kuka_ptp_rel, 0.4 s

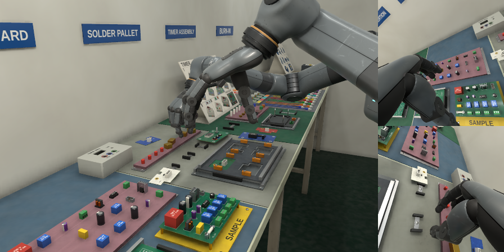R joints 31 53 -20 100 68 -73 -8, 620 -258 84, -4 0 -100, 77 64 -3, 15, tips 17 25 124, 25 68 125, 6 44 75, -13 40 66. L joints 54 64 -37 132 57 -95 68, 533 142 243, 0 0 -100, -100 0 0, 96, tips 17 13 122, 29 -106 123, 6 -107 125, -18 -107 121. Torso joints 588. Base. Camera 577 711 401, 3 -95 -30, -100 -3 -1

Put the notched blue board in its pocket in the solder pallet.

R: PTP_REL {A1 1.36, A2 -2.80, A3 -2.79, A4 -3.51, A5 -21.66, A6 0.16, A7 31.65}
R: GRIP(14.5)
